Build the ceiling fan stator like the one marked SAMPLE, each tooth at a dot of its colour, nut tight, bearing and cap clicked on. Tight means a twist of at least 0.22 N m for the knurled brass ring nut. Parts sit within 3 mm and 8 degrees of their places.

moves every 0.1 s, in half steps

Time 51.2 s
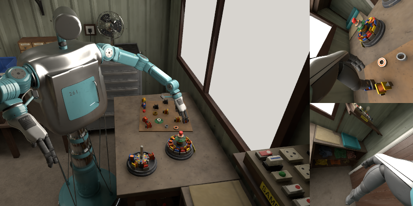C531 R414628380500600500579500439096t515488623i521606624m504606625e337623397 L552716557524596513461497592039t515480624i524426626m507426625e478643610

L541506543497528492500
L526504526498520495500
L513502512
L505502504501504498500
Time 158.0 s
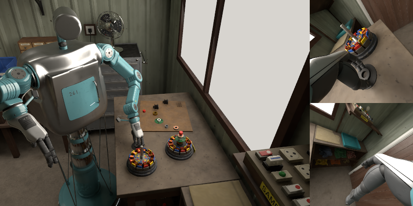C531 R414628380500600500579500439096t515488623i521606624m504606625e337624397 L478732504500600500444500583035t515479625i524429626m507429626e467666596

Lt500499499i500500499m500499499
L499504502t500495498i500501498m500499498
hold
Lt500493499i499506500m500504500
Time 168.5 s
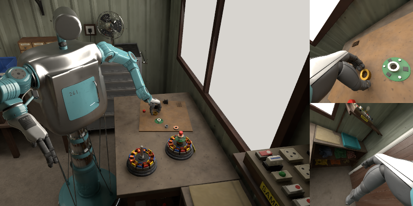C531 R414628380500600500579500439096t515488623i521606624m504606625e337624397 L505730587500600500426501433043t515482624i524424625m507424625e456645625

hold
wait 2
Lt500495500i500505500m500505500
L500502500t500489500i500511500m500511500
Lt500489500i500512500m500512500
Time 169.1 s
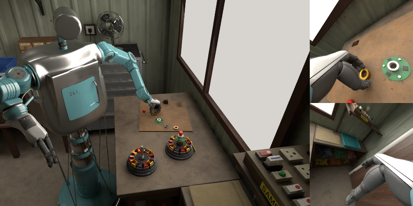C531 R414628380500600500579500439096t515488623i521606624m504606625e337624397 L505731587501600500426501433034t515478624i524429625m507429625e455646625

Lt501500500i499500500m499500500
Lt501494498i499501499m499501498
Lt502485496i499504498m499503497
Lt501483496i499507498m500507498
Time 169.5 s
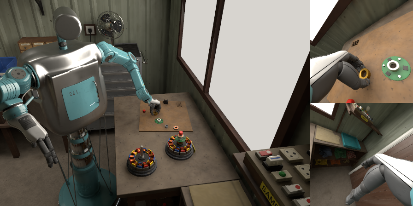C531 R414628380500600500579500439096t515488623i521606624m504606625e337624397 L505731587500600500426501433030t515476624i524430625m506431625e455646625

Li499508498m500507498
Lt501484496i499510498m500509498
L501498498
L502494496
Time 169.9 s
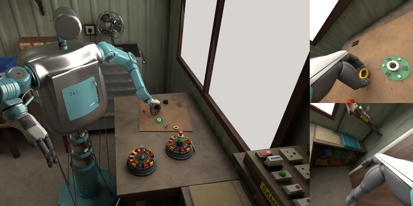C531 R414628380500600500579500439096t515488623i521606624m504606625e337624397 L505731586501600500426501433029t515475624i524431625m506432625e455646625

L499486491500502500500
L496474472500508500500
L492464451500516500500e517492496
L489456422500526500500
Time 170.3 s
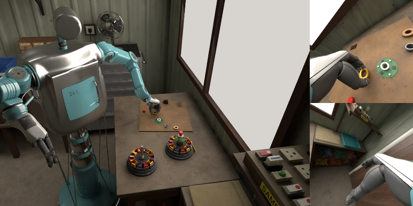C531 R414628380500600500579500439096t515488623i521606624m504606625e337624397 L504725579501600500421501439029t515475624i524431625m506432625e457645625

L485452399499534502500
L480450379499540502500
L479450368500544500500
L479452362500546500500
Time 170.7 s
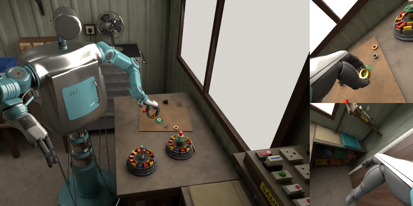C531 R414628380500600500579500439096t515488623i521606624m504606625e337624397 L500714552500600500406501466029t515475624i524431625m506432625e461653617

L479452362499546502500e528558421
L479450362499546502500t500483496e534550412
L481450362500544500500e533546403
L481452362498544499500e533538394
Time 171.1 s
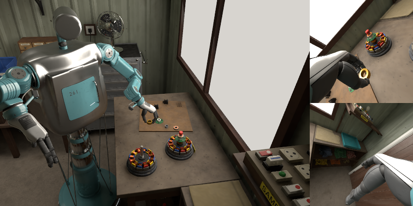C531 R414628380500600500579500439096t515488623i521606624m504606625e337623397 L495703523500600501400500499029t514475624i524431625m506432625e467665598

L479454362497546501500e532528390
L479460362499546502500e528518388
L479468362499546502500e524508389
L480480364498544499500e518500397
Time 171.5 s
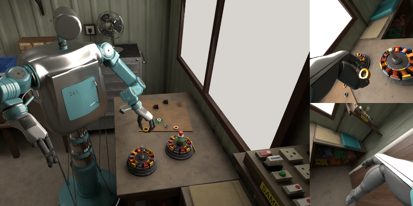C531 R414628380500600500579500439096t515488623i521606624m504606625e337623397 L491696493500600501405500532029t514475624i524432625m506432625e473669573

L481490371498542499500
L483500389497538501500
L487506410497530501500
L492506441497520501500
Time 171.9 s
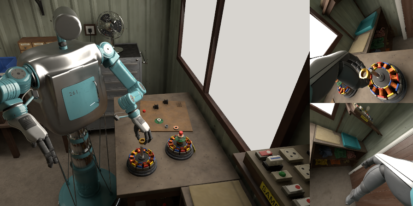C531 R414628380500600500579500439096t515488623i521606624m504606625e337623397 L487695471500600501417500555029t514475624i524432625m506432625e475668556

L495506465497512501500
L498504484
L500502496
hold
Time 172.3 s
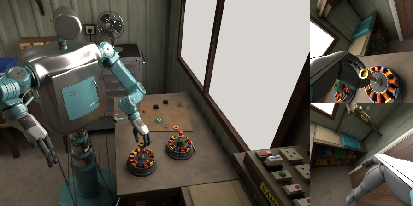C531 R414628380500600500579500439096t515488623i521606624m504606625e337623397 L487696468500600500419500558029t514475624i524432625m506432625e475668552

hold
hold
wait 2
L501500503
hold
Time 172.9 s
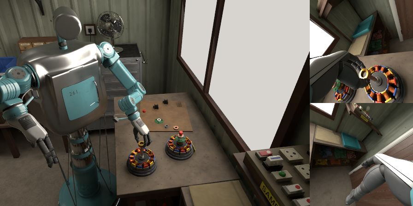C531 R414628380500600500579500439096t515488623i521606624m504606625e337623397 L487696468500600500419500558029t514475624i524432625m506432625e475668553

L500500500
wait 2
L501504498
L499510497501500498500
L498524499
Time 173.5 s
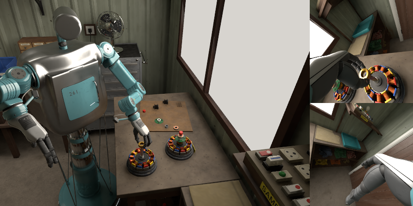C531 R414628380500600500579500439096t515488623i521606624m504606625e337623397 L487697468500600500418500558029t514475624i524432625m506432625e474668553

L500540500
L500558500
L500564500
L500552500t503483495e493508508
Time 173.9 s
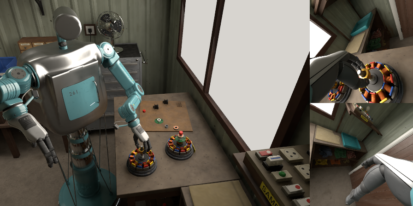C531 R414628380500600500579500439096t515488623i521606624m504606625e337623397 L487708467501600500419500558029t514475624i524432625m506432625e471671555

L499534502
L500516500
L500504500
hold
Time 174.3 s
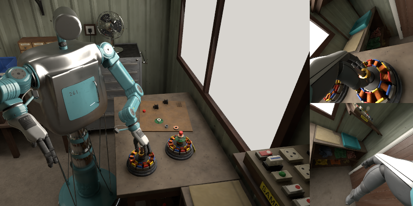C531 R414628380500600500579500439096t515488623i521606624m504606625e337624397 L487713468501600500419501558029t515475624i524431625m506432625e471671555

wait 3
L499502502
L499506502498500499500
L500508500t501483496
L500510500
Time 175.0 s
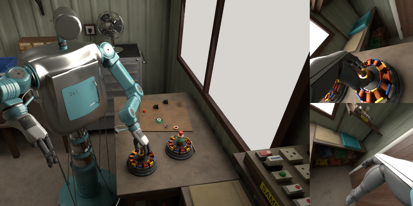C531 R414628380500600500579500439096t515488623i521606624m504606625e337624397 L487714468501600499419501558029t515475624i524431625m506432625e470672556

L500512500
L500512500
L500508500
hold
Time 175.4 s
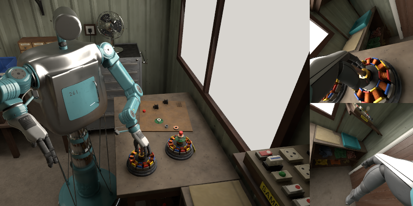C531 R414628380500600500579500439096t515488623i521606624m504606625e337624397 L487716468501600499419501558029t515475624i524432625m506432625e470672556

hold
L500502500502534501500
L501502498503572503500t501479494i498511497m500509497
L500502500501598503500t502478494i498512497e566446540
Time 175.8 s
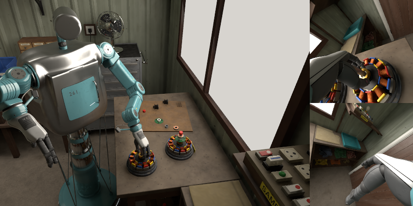C531 R414628380500600500579500439096t515488623i521606624m504606625e337624397 L487716468500600500435500576029t515475624i524432625m506432625e474669560

L500502500501610503500m500510497
L500502500499606502500
L499502502499596502500
L499502502500590500500
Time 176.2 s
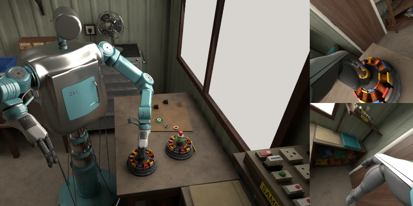C531 R414628380500600500579500439096t515488623i521606624m504606625e337623397 L487716468500600500506500600028t514475624i523432625m506432625e487656562

L502502501502588501500
L500502500501588503500
L500502500499596502500
L500502500500606500500
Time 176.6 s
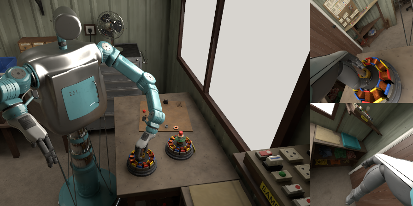C531 R414628380500600500579500439096t515488623i521606624m504606625e337623397 L487716467500600500566500575028t515475624i523431625m506432625e489651550

L500502500500606500500
L500502500500596500500
L499500502501570498500t500479493
L499500502503534499500
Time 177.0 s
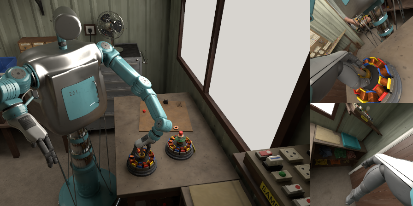C531 R414628380500600500579500439096t515488623i521606624m504606625e337623397 L487716467500600499598500518028t515475624i523431625m506432625e483646528

hold
hold
hold
Lt500489497i500506498m500505498
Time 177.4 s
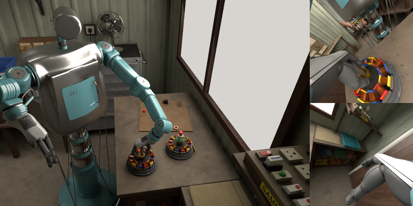C531 R414628380500600500579500439096t515488623i521606624m504606625e337623397 L487716467500600500599500514028t514475624i523431625m506432625e481645525

L502498501500494500500t501500500i500500501m500501500
L502498501500466500500t500501500i500499500m500499500
L502500501501434498500t500501500i499499500m500499500e541522595
L501500503501408498500t500501500i499498500m500498500
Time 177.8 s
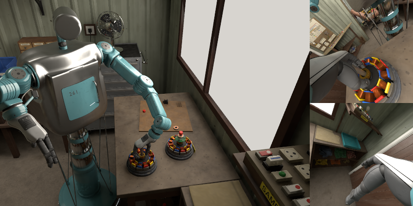C531 R414628380500600500579500439096t515488623i521606624m504606625e337624397 L487716468501600501589499545033t515476624i523428626m506430626e486648535

L499500502498392499500t500503500i499498500m500498500
L500498500497394501500i500498499m500498499
L497498501497404501500
L497500501497412501500m500499500
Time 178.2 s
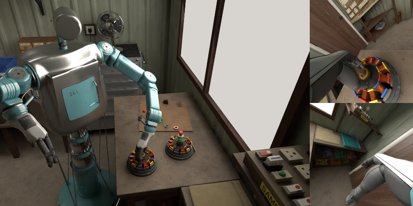C531 R414628380500600500579500439096t515488623i521606624m504606625e337624397 L488716468501600501535499594037t514479624i523426625m506427625e490651556

L496500500497416501500e486522544
L496500498499416502500
L498498499500410500500
L501500498499398497500i501500500
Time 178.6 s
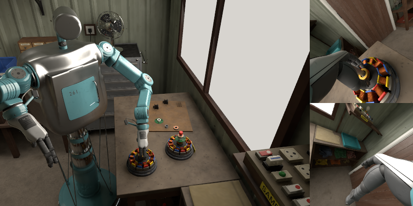C531 R414628380500600500579500439096t515488623i521606624m504606625e337623397 L487716468500600501472499596038t514479624i523426625m506427625e486658563

L502500496499388497500
L501500498500384500500
L500498500501382498500
L500500500501380498500e429536410
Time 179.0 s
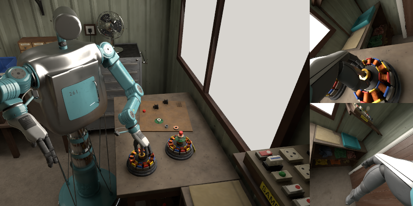C531 R414628380500600500579500439096t515488623i521606624m504606625e337623397 L487716468499600500409500542038t514479624i524426625m506427625e471671554

L500502500501380498500
L501500498503382499500
L496500498503390499500e451480393
L494500498503402499500t501500501e484460407
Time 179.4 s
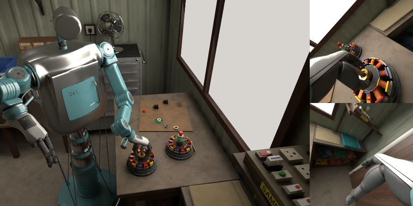C531 R413628380500600500579500439096t515488623i521606624m504606625e337624397 L487716467500600499408500461038t514480624i524426625m506427625e458672533

L498500499503428499500e503458434
L500498500502464501500t501500500
hold
hold
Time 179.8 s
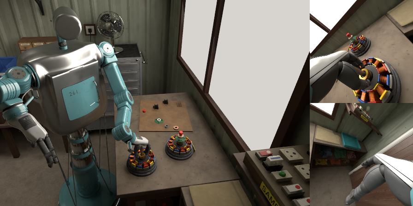C531 R414628380500600500579500439096t515488623i521606624m504606625e337624397 L487716467500600500420500440038t515480624i524426625m506427625e458666524

hold
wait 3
L501500498
hold
hold
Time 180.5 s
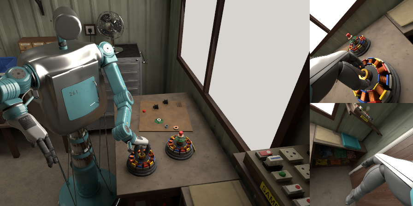C531 R414628380500600500579500439096t515488623i521606624m504606625e337624397 L487716467500600500420500440038t515480624i524426625m506427625e458666524

hold
L500502500t500496500i500504500m500505500
Lt500490500i500510500m500511500e508496501
L500502500t500495501i500505501m500501500
L500502500500506500500t500496499i499500500m500502499
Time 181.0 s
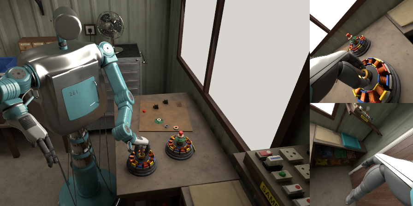C531 R414628380500600500579500439096t515488623i521606624m504606625e337624397 L487716467500600500420500441031t515476625i524431626m506430626e459666524

L498502499500532500500t501487496i499502498m500505497e521506528
L499502502500562500500t501483495i499506498m500508497
L501500503500586500500t501486496i499506498
L501500503500600500500
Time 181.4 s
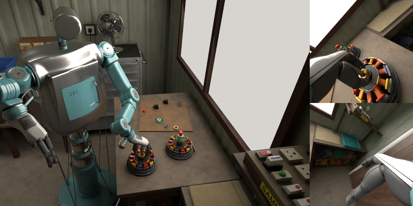C531 R414628380500600500579500439096t515488623i521606624m504606625e337624397 L487716467500600500401500486029t516474624i523431625m506430625e466668534

L502500501500608500500t500485496i499506499m500508497
L502500501499610502500t500482495i499507499m500509497
L504500502499610502500t500481494i499508498
L504500502500610500500t500478493i499510497m500512496e563454573
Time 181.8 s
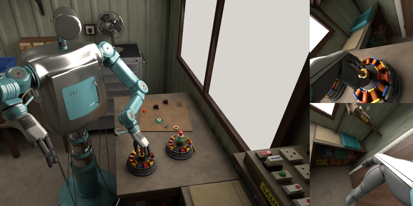C531 R414628380500600500579500439096t515488623i521606624m504606625e337624397 L486717467500600500421500562028t517474624i523431625m506431625e478665553

L504500500500610500500i499510498
L504500500499608502500
L504500500499598502500
L504500500499586502500
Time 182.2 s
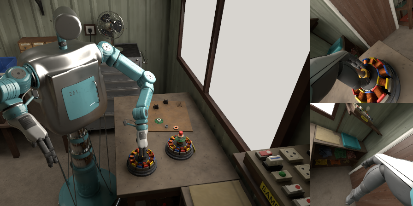C531 R414628380500600500579500439096t515488623i521606624m504606625e337623397 L486717468500600501485499599028t517474624i524432625m506431625e489653562

L504500500499580502500
L505500498500576500500
L505500498498572499500
L506500496500574500500t499478494
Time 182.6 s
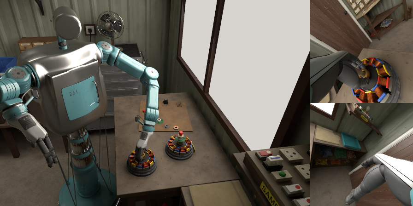C531 R413628380500600500579500439096t515488623i521606624m504606625e337623397 L487717468500600501538499592028t517474624i524431625m506431625e494645557

L506500496500582500500
L506500496499590502500
L504500495499598502500
L504500495500604500500
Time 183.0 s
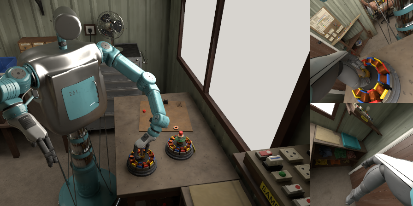C531 R414628380500600500579500439096t515488623i521606624m504606625e337623397 L487717468500600501588500548028t517474624i524431625m507431625e490646542

L502500494498590499500
L502500494500570500500t498479493
L500500494500554500500
L500500496500530500500
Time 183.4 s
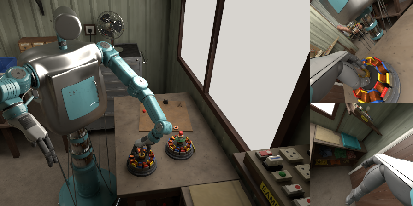C531 R414628380500600500579500439096t515488623i521606624m504606625e337623397 L487717468500600500600500502028t517474624i524431625m507431625e479642520

hold
hold
hold
L500498496t498486496i499507498m500508498
L500498496500496500500t499497500i500502500m500502500
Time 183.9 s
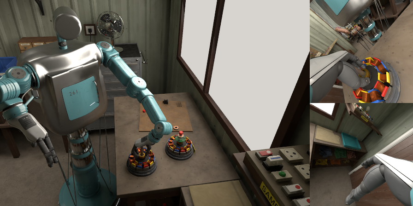C531 R414628380500600500579500439096t515488623i521606624m504606625e337623397 L487717468500600500600500500028t517474624i524431625m507431625e477642517

L500498494500476500500t500501500i500499500m500499500
L500498496498452499500t500501500i500499500m500499500e557512582
L501498498498430499500t500501500i500498500m500498500
L499500502500408500500t500502500i499498500m500498500
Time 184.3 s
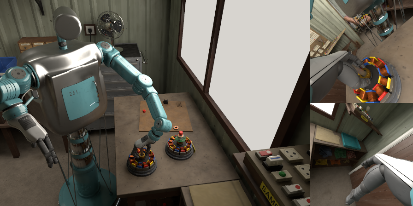C531 R414628380500600500579500439096t515488623i521606624m504606625e337623397 L487717467501600500595499531033t517476624i524428626m507429626e486644532

L500498500499398502500t500502500i499498500e543510617
L500498500499402502500
L500500500500408500500t500502500
L498500499498416499500t499502500
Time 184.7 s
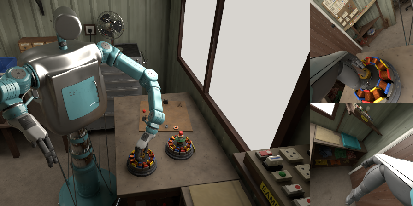C531 R414628380500600500579500439096t515488623i521606624m504606625e337624397 L488717468501600502552498585036t517478624i523426626m507427626e493644552

L497498501497426501500
L497498501497430501500t499501500e499510534
L498500499499426502500
L499500497500422500500t499500500
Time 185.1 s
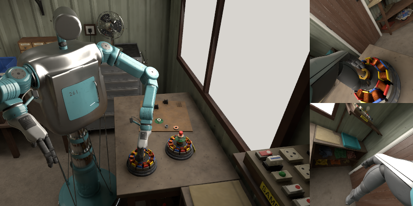C531 R414628380500600500579500439096t515488623i521606624m504606625e337624397 L487717468500600501501499600038t516479624i523426626m507427626e493646560

L501500498500418500500
L501500498498406499500
L503500499499394497500
L503498499501390498500e446556448
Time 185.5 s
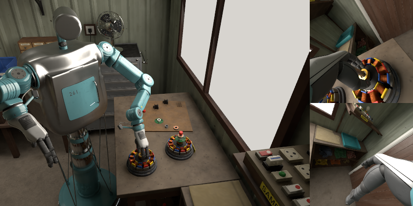C531 R414628380500600500579500439096t515488623i521606624m504606625e337624397 L487716467499600500438499578038t515480624i523426626m507427626e485659559

L501500498501390498500
L501502498501390498500
L500502500501390498500e436524409
L500500500503390499500
